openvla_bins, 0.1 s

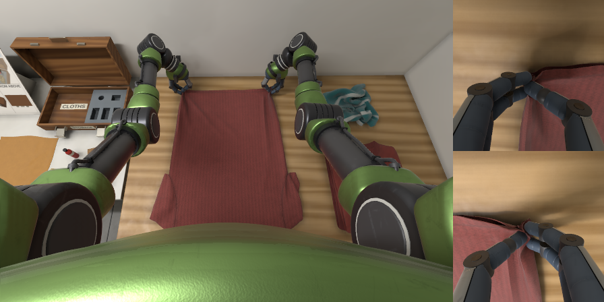R 207 -282 939, 2 37 93, 100 -8 0, 0, tips 0 -10 145, 12 3 147, -12 4 146. L -202 -277 937, -3 36 93, 100 7 0, 0, tips 0 3 140, 12 -5 144, -12 -7 145. Base. Head 0 68. Camera 806, 0 -37 -93

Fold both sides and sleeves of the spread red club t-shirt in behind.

125 128 127 128 127 128 0 128 128 128 128 128 128 128 128 128 131 128 126 128 129 128 0 128 128 128 128 128 128 128 128 128 128 128 128 128 128
